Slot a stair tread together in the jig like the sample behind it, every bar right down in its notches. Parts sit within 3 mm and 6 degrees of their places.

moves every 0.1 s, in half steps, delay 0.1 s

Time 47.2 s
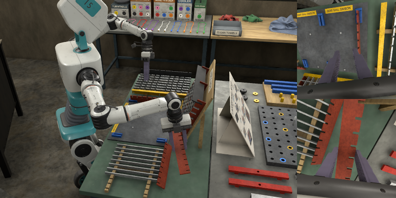C533 R529732512515599500599485509045e448676497 L492718653496595469513532594034e438650723

R431454573505470490500 L502398500472494504500e481494523
R435456576503470490500 L509404509470494504500e483500521
R441458584503472490500 L524422533470494504500e489512521
R448460592505472490500 L538444558472496504500e495522518
R456464599507470488500 L543472569472496504500
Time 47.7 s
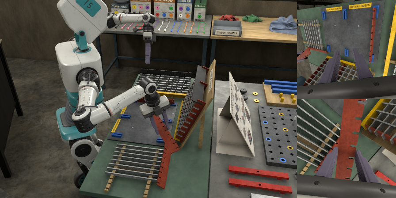C533 R509720535525596509589473536045e429677493 L496691660495581442507558581034e433651730

R463468603507470490500 L542496567474494502500
R471470606507472490500 L533512550482496501500
R477474610507472490500 L520516531488498501500
R481478611509470489500 L509512513494498500500
R487480613509470489500
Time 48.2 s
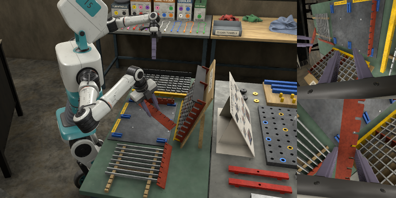C533 R501714560530593521575463554045e432677494 L504692671496571429504571571034e434659733

R491482613509470489500
R493484615511470491500 L500500500
R495484615511472491500
R493484615511472491500
R493484615511472491500
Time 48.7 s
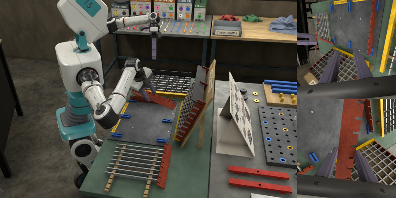C533 R499710591530588537555452569045e452676498 L504693671497571429503571571034e434660733

R493486613512472493500e585498551
R493486613512472493500e582496555
R493484613514472493500e574496557
R491484613514472493500e570496566
R491484611514472495500
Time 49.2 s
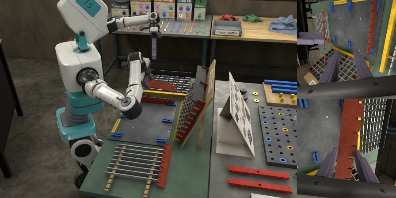C533 R496707626522581555530441575045e480676517 L504693671497571430503571571034e434660733

R491484611514472495500
R493486611514472495500
R493484609514474497500
R492486599512476497500
R495488576510480497500
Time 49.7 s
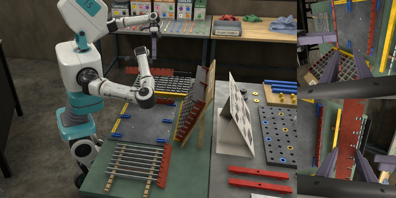C533 R493704653509574567511433573045e493677535 L504693671497571430503571571034e434660733

R495490552508486497500
R500492526506494500500
hold
R502496500
hold
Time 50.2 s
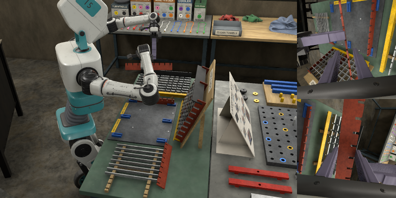C533 R492703663503571570504429571045e497679544 L504693671497571429503571571034e434660733

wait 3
L498502500
hold
hold
L500500500
hold
L499508490
L498524474
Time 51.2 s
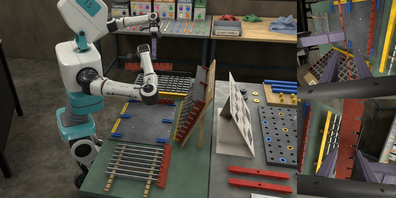C533 R492703663503571570504429571045e497679544 L504693671497571429503571571034e434660733

L498534466
L498532468
L498526472
L498526474
L498524474
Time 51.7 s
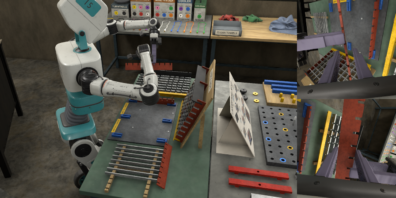C533 R492703663503571570504429571045e497679544 L503700664496571429503571571034e435663733

L498522476
L499516482
hold
hold
L498500500500500500466
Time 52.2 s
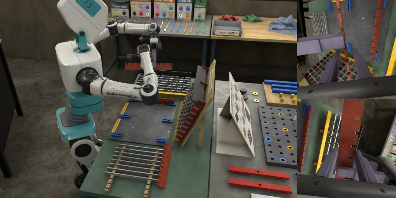C533 R492703663503571570504429571045e497679544 L503705659496571429503571571034e436666733

hold
L500500500
hold
hold
hold
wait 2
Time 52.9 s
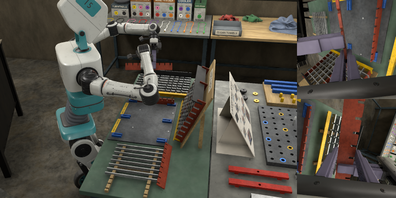C533 R492703663503571571504429571045e497679544 L503706659496571429503571571005e436666733

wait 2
B500500496
B500500485
B500500470
R500498496 L500500496500500500500 B500500455
B500500443
R500498496 B500500435
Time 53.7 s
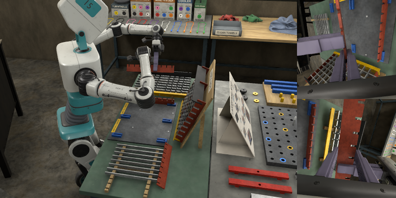C533 R496703651511571570512430570045e486679531 L507706646489571430511571570005e450666726

B500500432
B500500433
L500498500 B500500438
B500500446
R500496500500500498500 B500500458
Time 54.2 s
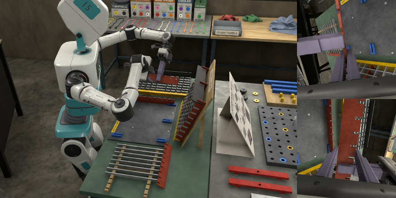C533 R500703626526571566527429565045e465679513 L509706619473571435527571566005e470666711

R500498502 B500500473
L500500504 B500500488
R498498504 L500500506
hold
hold
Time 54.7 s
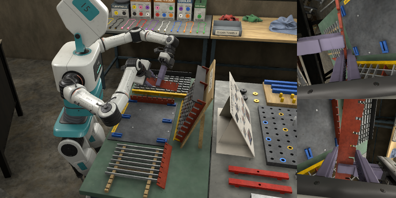C533 R500703616533571563533429563045e455679507 L508706608468571437533571563005e478666704

hold
R500500500500500500514 L500500500500500500500
hold
hold
hold
hold
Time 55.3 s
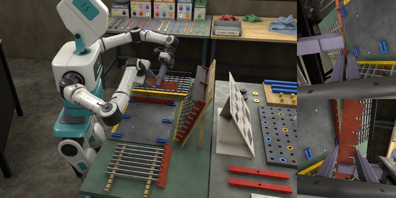C533 R500703617532571563533429563059e455679507 L508706608468571437533571563005e478666704

hold
R498498498
R491482483
R482462463 L498498500
R476456439500506500500 L494522498510496495500
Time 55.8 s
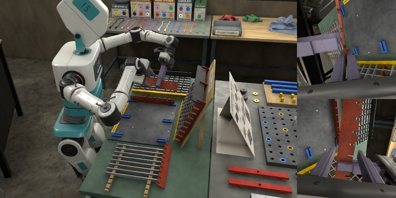C533 R499700614533571563533429563059e454678506 L508706608468571437533571563005e477666704

R475460421498512500500 L488550499519492491500
R484484405498518502500 L484564499525492488500
R493512396496524504463 L484570499529490488500e499478488
R499530394496528504500 L484574499529490490500e501476480
R499534394496530502500 L484574501529490490500e502476472
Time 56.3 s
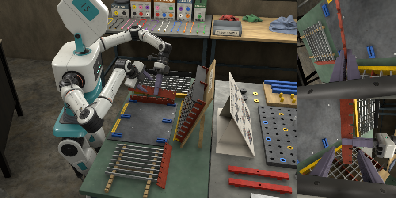C533 R495697587543573554545431557059e432677490 L505724608482587454533550580005e477662703

R499536394496530502500 L484572501529490490500
R501536394496530504500 L484572501531490490500
R501536394496528504500 L484572501531490490500
R501536394496528502500 L484570501532490492500
R499536394496530502500 L484568503530490492500e503492430
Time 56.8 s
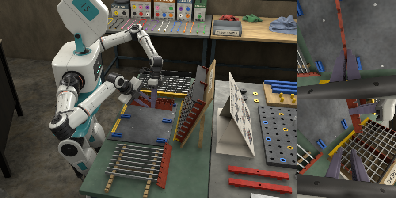C533 R495707557554575538561434543022e405677484 L500745608495598480528521594005e479658689

R499536394498530504500 L484566503530490492500
R499536394498530504500 L488554505526490494500
R499536392496530504500 L494540502518494497500
R497536394498528504500 L496522502510498499500
R497538396498528504500e458496507
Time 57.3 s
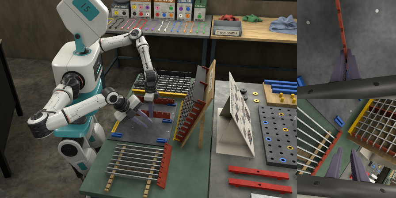C533 R495716530559577523572437527022e389675484 L498759608501600499522500598005e479659675

R499542396498530504500
R504546400498530504500
R504556404498530504500
R506562409498530504500
R509570417498530504500
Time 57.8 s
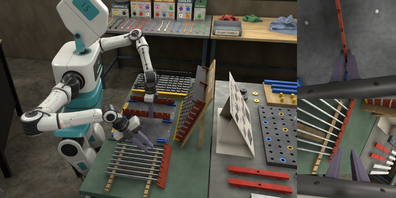C533 R496731500560580504580440504022e382673486 L498759609501600500522500598005e479659674

R513578425498530504500
R518582439500528502500
R519582453500526502500
R516568469498518502500
R513550485
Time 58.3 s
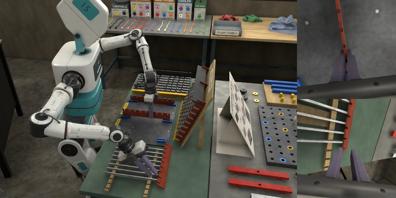C533 R501753485556582490581443485022e391675484 L498759608501600500522500598005e479659674

R506526494
hold
hold
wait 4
L500494500
hold
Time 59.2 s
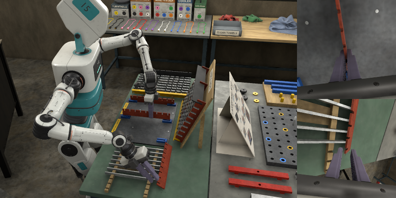C533 R501756484556582489580443485022e393676484 L498759609501600500522500598005e479659674

hold
hold
L500494500500498496500
L502492500497498492500
R500500500 L500502500
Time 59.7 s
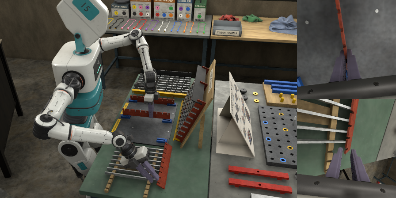C533 R501756484556582489580443485022e393676484 L498759608503600500521500598005e479658674

L500514502
L496516500
L494510500
L494512500502500506500
L498516500503500510500
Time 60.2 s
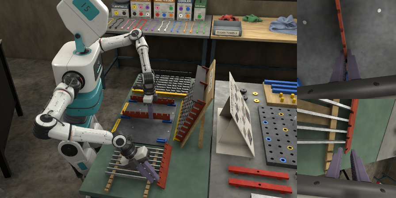C533 R502756484556582489580443485022e393676484 L498762609504600499521500598005e479661674

L498510500501500508500
hold
hold
hold
R508510499
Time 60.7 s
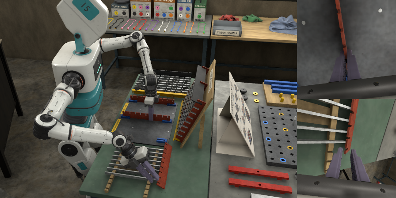C533 R502756484556582489580443485022e393676484 L498764609500600500521500598005e480663674

R516522499502500500500
R518526499 L498500500
R516522499
R512518497
R510514497
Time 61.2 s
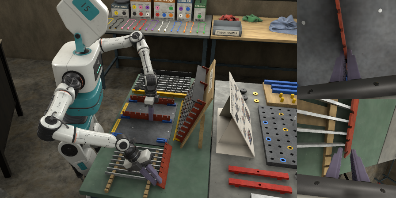C533 R506761484556582490580443484022e398679483 L498764609500600500521500598005e480663673

R512500497
R514488499
R510488499
hold
hold
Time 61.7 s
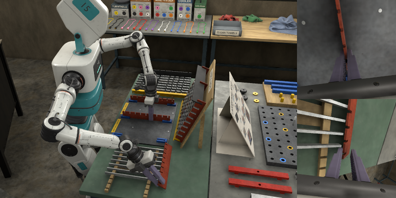C533 R508761483556582490581443484022e400680483 L498764609500600500521500598005e480663673

R502498498500500500478 L498500500500500500515
hold
R500498500
hold
hold
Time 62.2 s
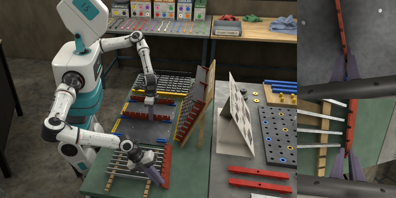C533 R509760483557582490580442485007e400680483 L498764609500600500521500598013e480663673

hold
R498506498500500504500 L502496500
R500506496503500516500 L502480500e496484500
R504504496506500528500 L502462500e494474502
R506504496506502534500 L500446500e493468509
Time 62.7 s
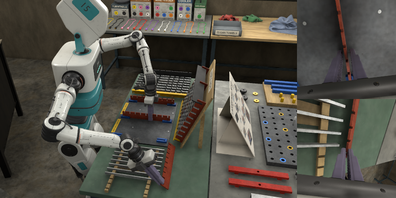C533 R509760483551585491584448484006e404681484 L498761609500600500521500598020e479659674

R506506498506502534500 L502438504500500502512e491464515
R504508498506500534500 L508444528e492468535
R506510498506500534500 L518456555
R508510499506502534500e580506521 L525476579
R508512499506502534500e584506527 L530492592
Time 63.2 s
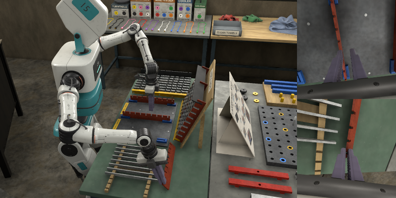C533 R510759482527596496595473483007e418685486 L499747615500600500521500598021e477653682

R510512499506500534500 L531500600502500500500
R508514499506500532500 L531500600e485498579
R506516500503500520500 L531500600e481496575
L530502598e479502572
L530502598e476508568
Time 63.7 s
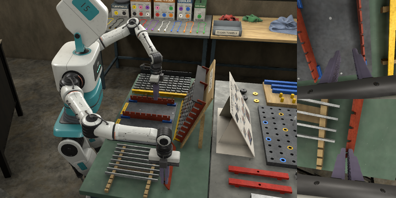C533 R512758482500600500598500482007e438685494 L507746642500600500521500598032e473652704

L532502598e474508564
L532508594e474510558
L528514584
L520522561502500500500e486526537
L512526533e496532524
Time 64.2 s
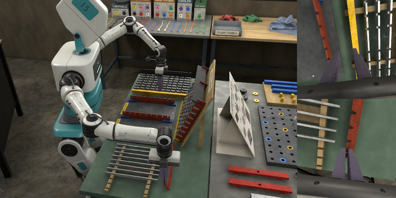C533 R512758482500600500598500482007e438685494 L515748671500600500521500598032e466657723

L507518514
hold
L504502498
hold
hold
hold
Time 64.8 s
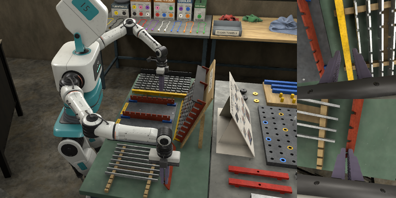C533 R512758482500600500598500482007e438685494 L516751674500600500521500598032e466659724

hold
L504504496
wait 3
R500510502
R498502502
R494498502502502504500
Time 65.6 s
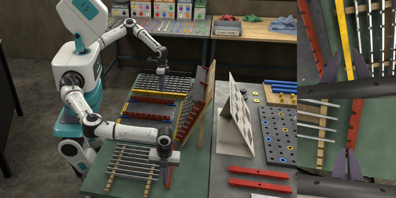C533 R512758482501600500598499482007e438685494 L516752674500600500521500598032e466660724

R488498505503504510500
R484502505503508516500 L502500500
R488500505503508514500
hold
hold
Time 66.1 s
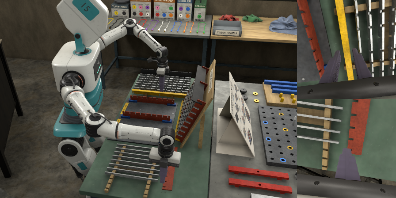C533 R509757483491600502597509477000e441685496 L517752674500600500521500598032e466659724

hold
R512502529500498498540 L500500500
R522504563500496496540
R532504586498496494540
R534504594497496492540
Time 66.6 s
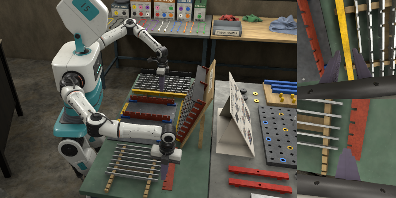C533 R512758492493600502597507479000e442685497 L517751673500600500521500598032e467659724

R534506596499496492540
R532506588500496494534
R527502570500496496500
R519502549500496496500
R510502523
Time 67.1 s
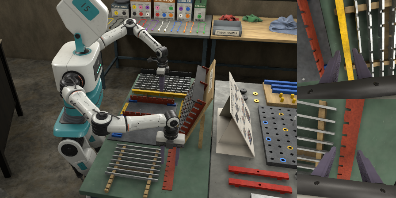C533 R521759515499600500598501483055e448687501 L517751674500600500521500598032e467659724

hold
R500500500
hold
R500502500
R500516500
R500528500
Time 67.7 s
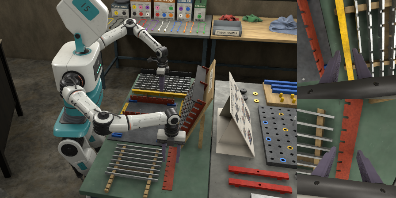C533 R521759517500600500599500483055e448687501 L517751673500600500521500598032e466659724

R500528500
R500522500
R500518500
R500516500
hold
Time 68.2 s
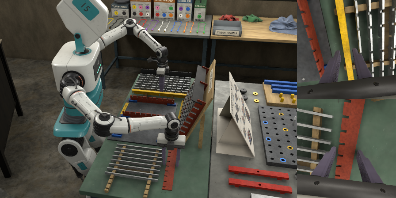C533 R521766517500600500599500483055e448690502 L517751673500600500521500598032e466659724

R500502500
R500500500500500498460
R500500500500500498460
R500500500500500500460
hold
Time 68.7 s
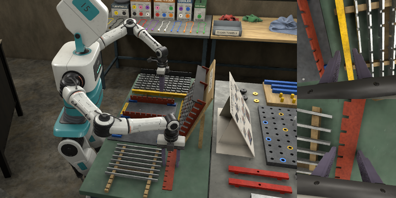C533 R521767517501600500599499483055e448690501 L517751673500600500521500598032e466659724

R500500500500500500490
R500500500500500500490
R500498500500500500490 L500496500
R500488500 L500470498494498500500
R498474498 L500440496486496503500
R496446494 L498416496480496505500
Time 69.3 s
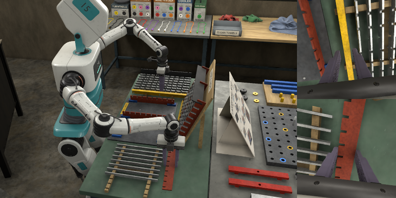C533 R521767517500600500599500483045e448690501 L517749673500600499520501598032e466659725

R487424491500502502500 L498402494478496505503e473478524
R469410488502514506500 L497398492478496503500e473474520
R449410489503524512500 L497398492478494503500
R428420495505530516500 L498398494478494505500
R412432504505532518500 L500396494478496505500
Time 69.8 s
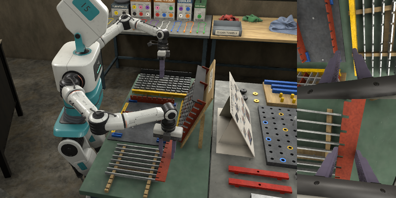C533 R513745514495600502596506471045e442681496 L516720671497597477515524596035e457653732

R407442518507532520500 L497398488478496503500e484480505
R414446538509534517500 L489402479476494504500e486478503
R436450566509534517500 L477418457478494503500
R460450589511532517500e506486506 L464438434478496501500
R481456603513532517500e523488513 L455466417478496501500
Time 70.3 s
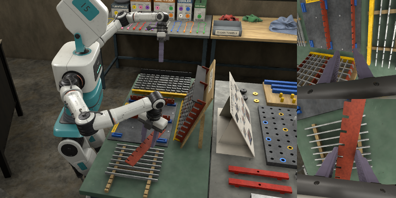C533 R492731522483598512581521446045e434679491 L514696666495591458510542590035e454649733

R491462611513532515500e533492518 L450484411476494504500
R501464612513532513500e537492522 L448494409476494504500
R509464612515532513500 L448496409476496502500
R515466611517534511500 L448502411476496502500
R519468613517534509500 L455504419478496501500e500506504
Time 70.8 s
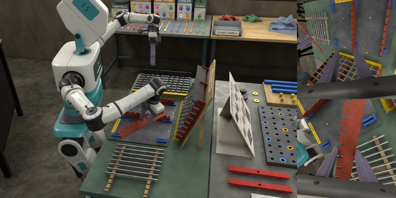C533 R490721551476592530557539428045e442676496 L500690641496580440505560580035e452650736

R517470613517532509500 L466510440484496501500
R519468613519532509500 L478514463488498501500
R521468611518534507500 L489512483
R521468611518534507500
R521466611520532505500
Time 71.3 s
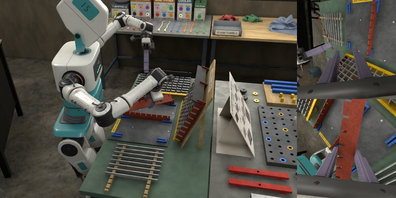C533 R495713581482584551528554421045e450676502 L492693627497571430503570571035e452652737

R521466611520532503500
R521468607518532503500
R520468599518530501500e519490521
R517474579516524499500
R514480555512516499500
